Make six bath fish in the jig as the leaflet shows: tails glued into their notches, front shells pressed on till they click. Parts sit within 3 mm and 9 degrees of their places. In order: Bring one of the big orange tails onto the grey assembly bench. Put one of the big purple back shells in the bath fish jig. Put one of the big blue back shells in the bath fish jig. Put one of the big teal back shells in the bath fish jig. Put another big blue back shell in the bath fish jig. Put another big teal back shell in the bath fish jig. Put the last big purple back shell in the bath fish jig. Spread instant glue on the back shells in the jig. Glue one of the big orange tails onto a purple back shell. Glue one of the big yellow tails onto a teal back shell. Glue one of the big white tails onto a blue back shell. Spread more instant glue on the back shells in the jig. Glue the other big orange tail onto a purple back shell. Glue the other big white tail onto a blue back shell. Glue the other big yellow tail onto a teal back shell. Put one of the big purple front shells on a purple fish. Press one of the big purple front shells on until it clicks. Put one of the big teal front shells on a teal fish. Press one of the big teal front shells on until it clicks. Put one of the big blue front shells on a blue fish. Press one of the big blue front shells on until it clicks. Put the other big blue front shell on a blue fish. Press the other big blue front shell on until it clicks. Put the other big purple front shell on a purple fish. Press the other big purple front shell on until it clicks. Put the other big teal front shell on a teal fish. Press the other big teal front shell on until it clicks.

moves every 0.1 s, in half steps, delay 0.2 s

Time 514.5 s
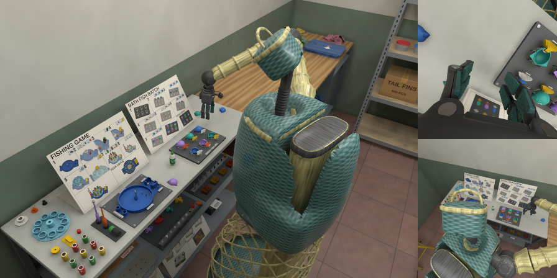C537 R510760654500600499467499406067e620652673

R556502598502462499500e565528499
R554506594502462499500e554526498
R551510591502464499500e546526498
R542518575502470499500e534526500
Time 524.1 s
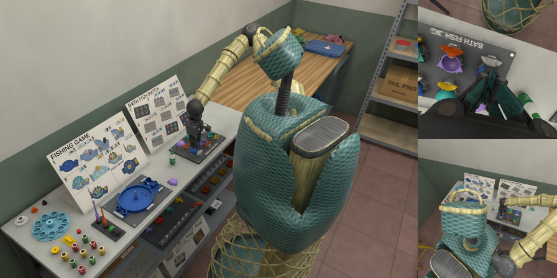C537 R493765585500600500445500416000e563641658

R527474466500480500540e504484492
R520472443502458499540e484490488
R505482429499436498540e457500478
R483492424499426498540e439506471
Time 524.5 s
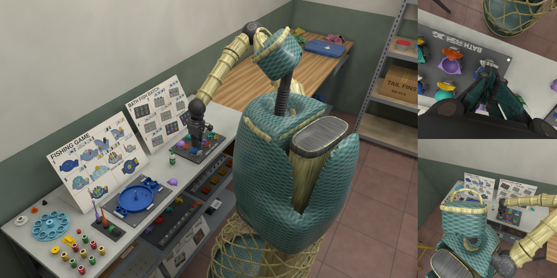C537 R497762581500600500452500412000e564639657

R464496423500424500528e427516466
R453500424500424500500e422522464
R446500427498426501500e422526459
R444502427498426501500e427528460
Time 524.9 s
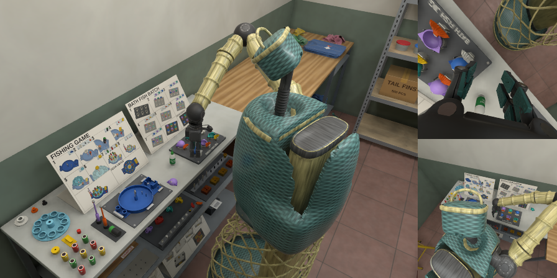C537 R494759565500600500504500400065e551640650

R444502427498424501500e428530457
R445506425500426500500e427534454
R446510427501430502500e431536452
R453520437499438503500e441536458
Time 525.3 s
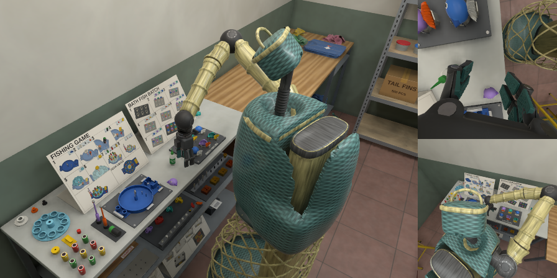C537 R483760551501600500552500415068e534646641

R462526453498452501500e452534467
R476524470498468501500e468526477
R486518481499482503500e481518487
R493508492
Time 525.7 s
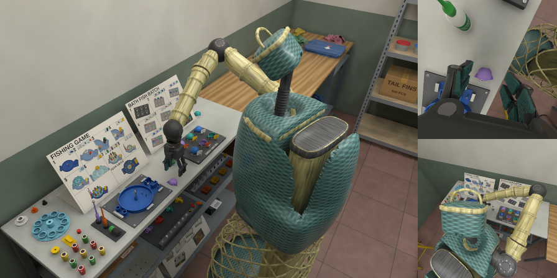C537 R471764535501600500589499454068e520654631

R499502498501498502500
hold
hold
hold
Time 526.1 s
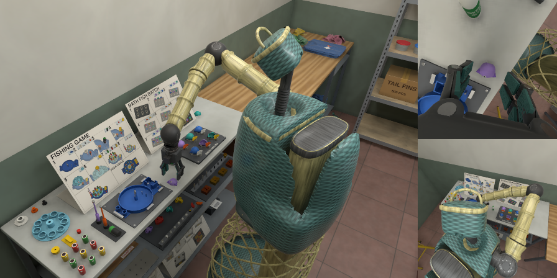C537 R469766532500600500592500462068e518656629

hold
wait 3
R501524502
R501546502e486532496
R500552500
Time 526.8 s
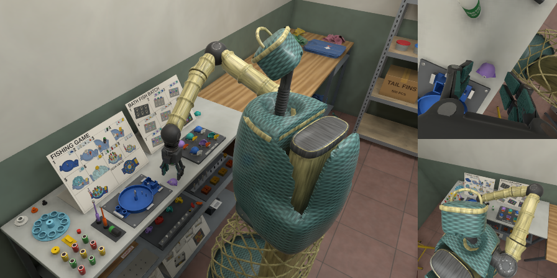C537 R469766532500600500592500462068e518656629

R500544500
R500530500
R501520497
R500510500
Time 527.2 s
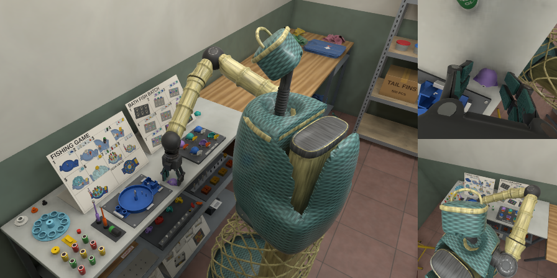C537 R469777533500600500592500462068e515661628

hold
hold
R500502500500500500490
R500502500500500500490
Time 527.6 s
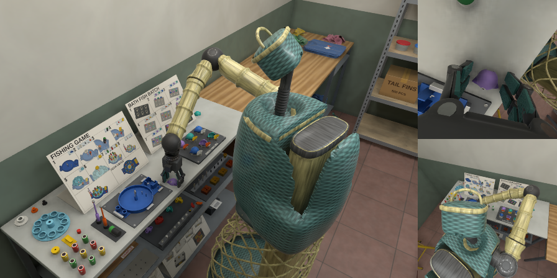C537 R469779533500600500592500462068e514662628

R500502500500500500490
R500504500500500500490
R500504500500500500490
R500504500500500500490
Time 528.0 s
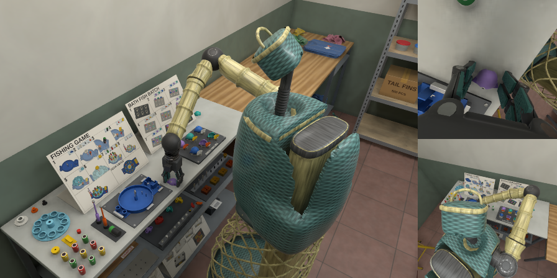C537 R469778533500600500592500462058e514662628

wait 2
R500492500
R500478500e509492508
R503458501500504500500e513484508
R504440507499510498500e523466514
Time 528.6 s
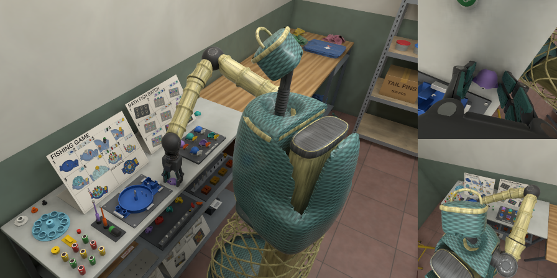C537 R469777533500600500592500462057e514662628

R512424526499530498500e541448525
R525420547500552500500e561440540
R537442572500564500500e575446552
R545472591499568498500e583460558
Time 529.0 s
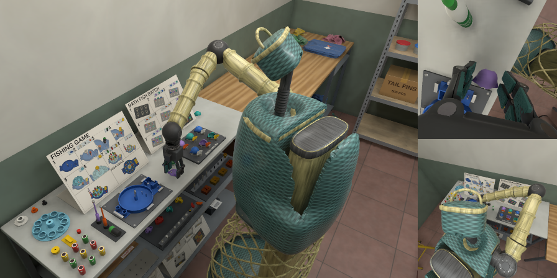C537 R471763537500600500585500447057e520654632

R547492598499570498500e587470559
R548498600499570498500e589474556
R549498598501570497500e590476554
R551500597502570499500e591480549
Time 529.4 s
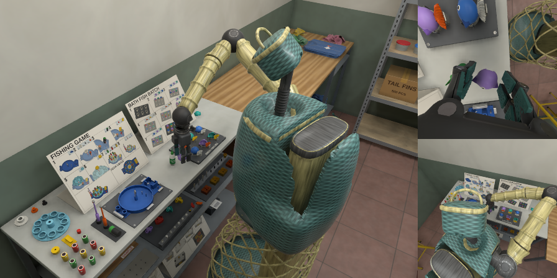C537 R481757556500600499546499411057e539645644

R550502600502570499500e596482546
R550500602501568497500e599484542
R552504601501566497500e601492542
R547508598502560499500e595496535
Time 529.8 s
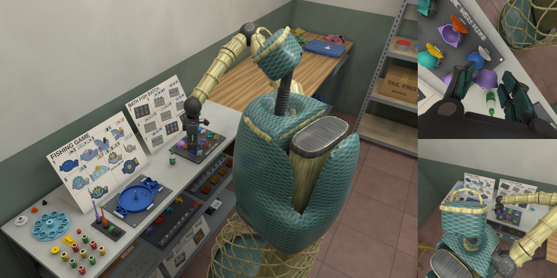C537 R491757576499600499500499400057e560640656

R540514582501548497500e575500527
R532518563501536497500e554506519
R521518542502522499500
R512512524502512499500
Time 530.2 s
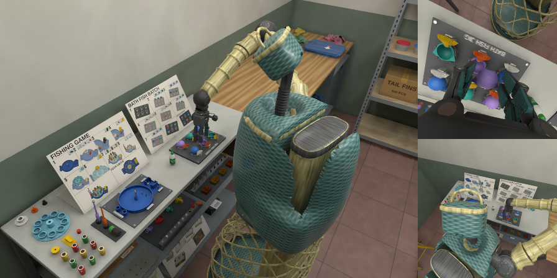C537 R502759598500600499453499411057e581640664

R505506509
R501502502500502500500
hold
hold
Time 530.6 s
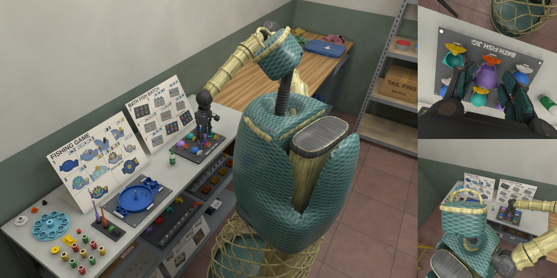C537 R505762603500600500446500416057e586641665

R503516497
R504532492
R503534495e485520505
R501526497e489518505
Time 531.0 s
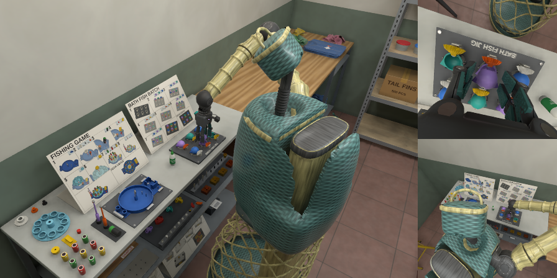C537 R505764603500600499446500416057e585641666

R502518499e493512504
R500512500500500500510e494506502
R498506501500500500509e498504501
R500500500
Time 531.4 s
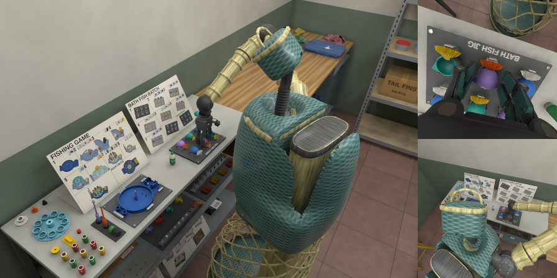C537 R506770602500600499446500416057e582645667

hold
hold
hold
hold
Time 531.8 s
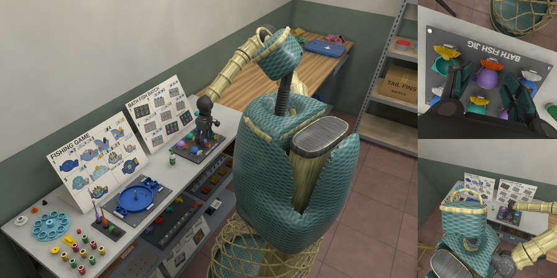C537 R506770602500600499446500416067e582645667

hold
hold
R499484498
R499470498500500500474
R498466501
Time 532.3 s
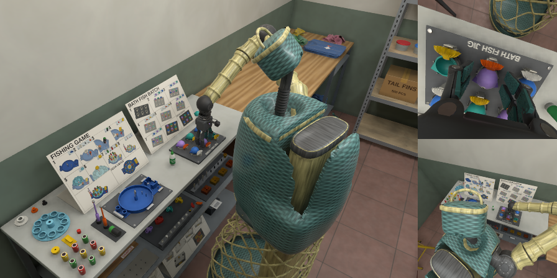C537 R506770602500600499446500416066e582645667

R496472501500500500460e512490498
R496484501500500500460
R498496501500500500473
R498500501
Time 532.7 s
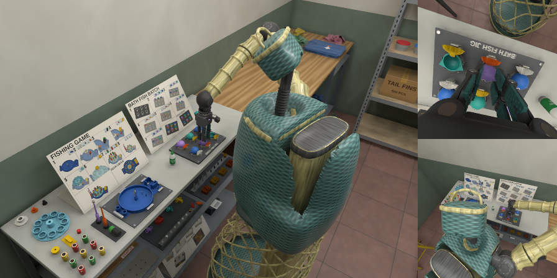C537 R505763602500600499446500416020e585641666

hold
R500508500
R500516500
R500518500
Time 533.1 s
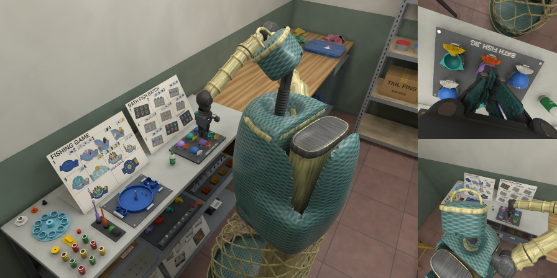C537 R505763603500600499446500416000e585641666

R499516498
R501520497
R502526499
hold
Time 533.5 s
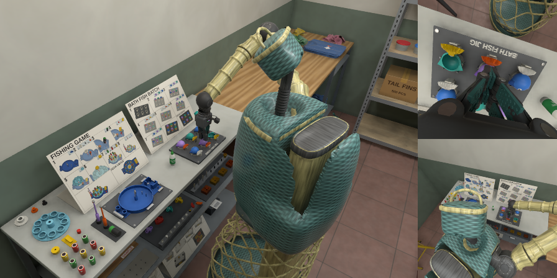C537 R505765603500600500446500416000e584642666

hold
hold
R502512499e499512504
R501500502500498500500e505506503
R498488521500496500500e520498504
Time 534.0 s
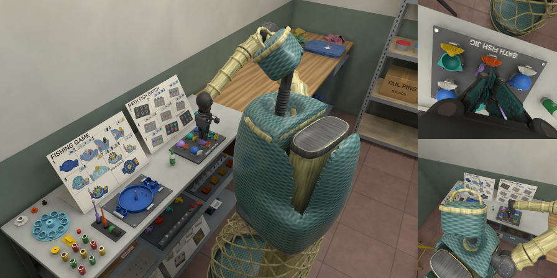C537 R505765603500600500446500416000e584642666

R496474547500492500540e540496508
R494472581500480500540e559504515
R490480610500468500540e567516519
R490492623500460500534e563528520
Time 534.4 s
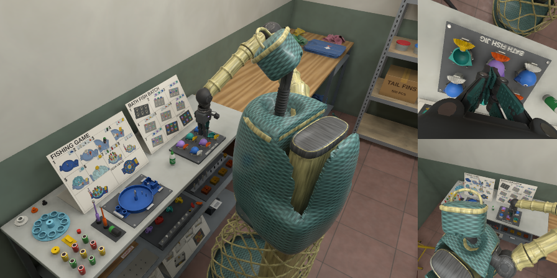C537 R504761610500600500451500413008e589642667

R488498623500456500500e552532519
R488500623502452499500e541532517
R488500623502450499500e534532515
R488502623502450499500e527530513
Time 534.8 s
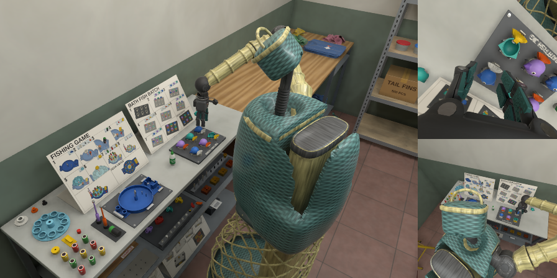C537 R502759634500600499476499403053e603648671

R489502625503450501500e520530511
R488506623503452501500e514532510
R488510617503456501500e503532510
R490518595503464501500e497530509
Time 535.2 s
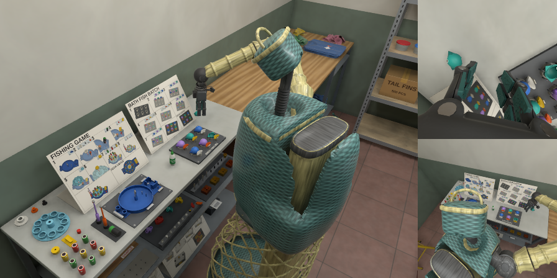C537 R499760665500600499519499402053e610655674

R493526571503472501500
R495526545502482499500
R495520525502490499500
R497510509
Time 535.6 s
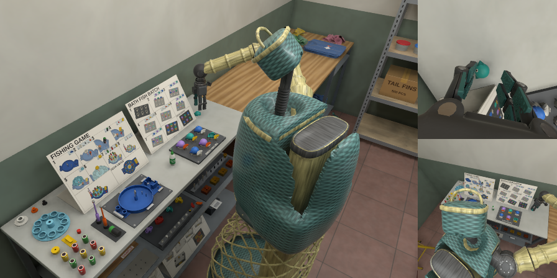C537 R498764685500600499543499410053e610662676

hold
hold
hold
hold
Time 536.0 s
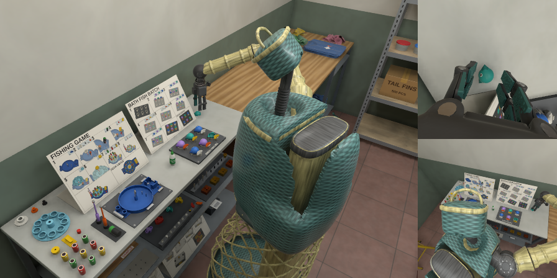C537 R497766687501600500545499411053e608663677

hold
R499498496
R497498497
hold
hold
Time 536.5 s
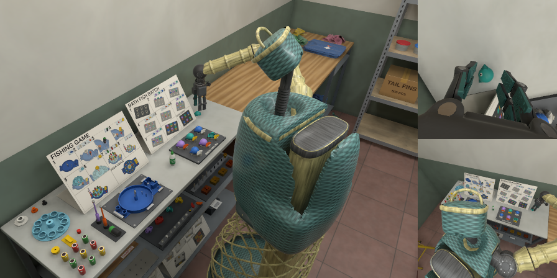C537 R497766687500600500545500411053e608663677

hold
R501522497
R501544497e495524506
R501548497
R502542499
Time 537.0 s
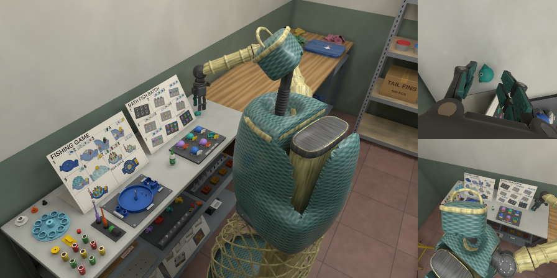C537 R497768686500600500545500411053e608664677

R499528498
R499518498
hold
hold
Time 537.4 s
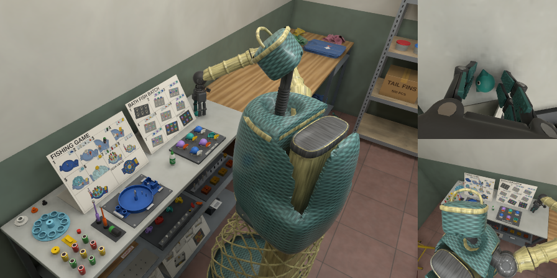C537 R497777686501600500545500411053e606668678

hold
R499502498500498500486
hold
hold
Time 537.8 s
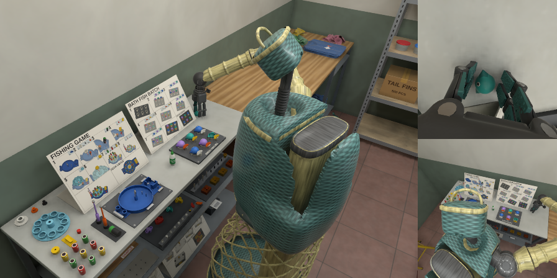C537 R497778686500600500545500411053e606668678

hold
hold
R500504500500500500496
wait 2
R509500501
R518496505
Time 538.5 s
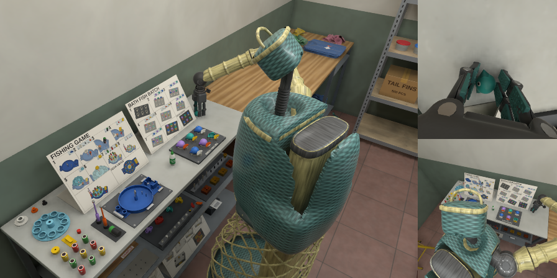C537 R497778686500600500546500411042e606668678

R523498506
R520500504500502500511
R511502503e515508502
hold
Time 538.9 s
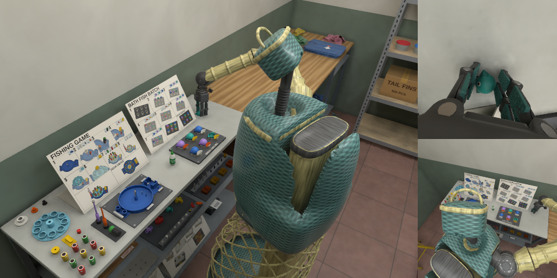C537 R501778687500600500546500411042e609668678

hold
hold
hold
R499486498
R501474497
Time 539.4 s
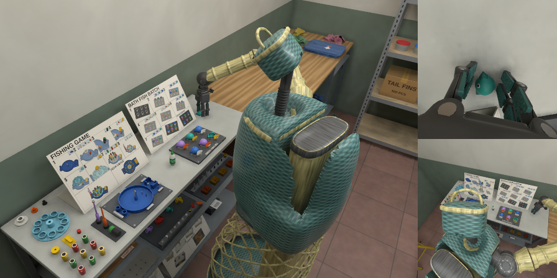C537 R502778688500600500545500411053e611669678

R508462493500508500500
R515458489500522500515
R521462487500542500500e528480496
R521468485500558500500e528482496
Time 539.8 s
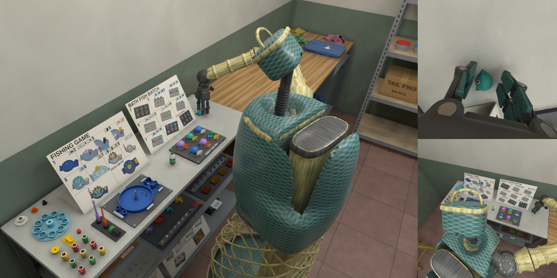C537 R503773687500600500543500410053e613666677

R517478488499564498500
R512486492497566499500
R503494497498566501500e499488496
R496496501500566500500
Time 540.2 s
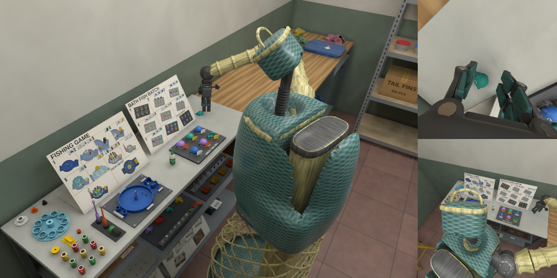C537 R507766684500600500504500400053e618661676

R489498505499566498500e485492498
R481498512499566498500e477494499
R472500517500564500500e466494498
R465502521500562500500e460494498
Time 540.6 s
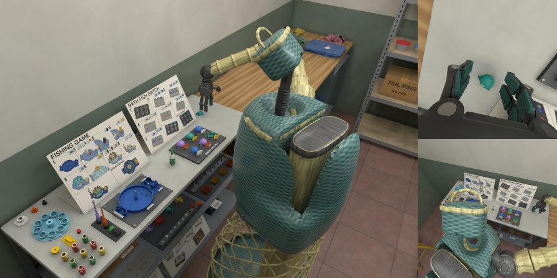C537 R507765684500600500460500408068e617658675

R463502522500554500500e458498499
R467504521502542499500e461498497
R474504517502528499500e470502499
R481500512500516500500
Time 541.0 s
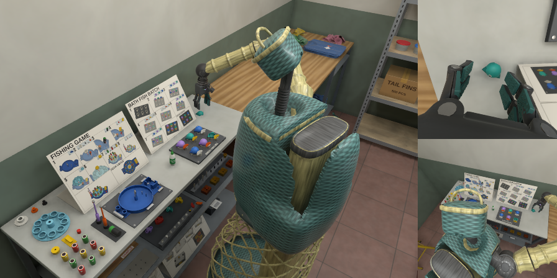C537 R500765689500600499419500441068e608657675

R489498505501508502500
hold
hold
R497522497
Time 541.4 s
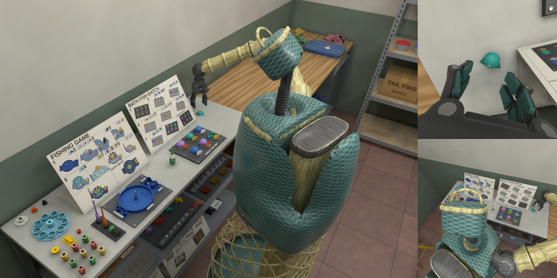C537 R496766692500600499411500454068e603658675

R495546497
R497552499
R499542498e491522505
R499530498e493520504
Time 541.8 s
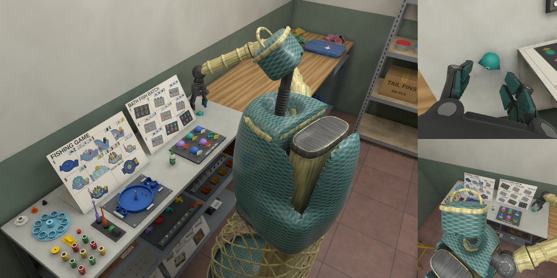C537 R495771692500600500411500454068e601659675

R499520498e492512502
R499508498e496504501
Re500500500
R499502498500500500500
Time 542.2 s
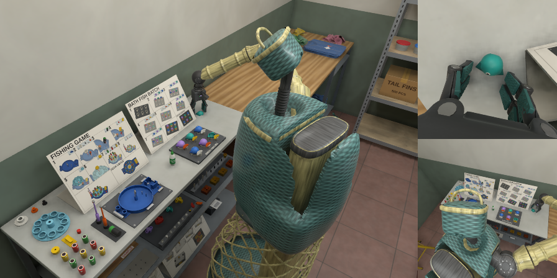C537 R495778692500600500411500454068e600663676

R499502498500500500483
hold
hold
hold
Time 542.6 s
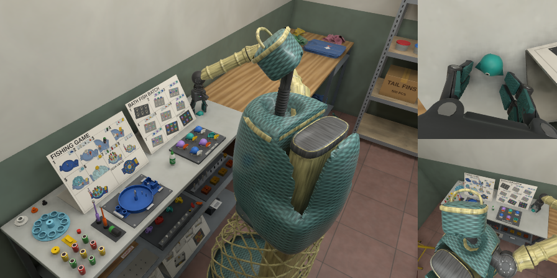C537 R495778692500600500411500454067e599663676

R500504500
hold
R500504500500500500490
hold
hold
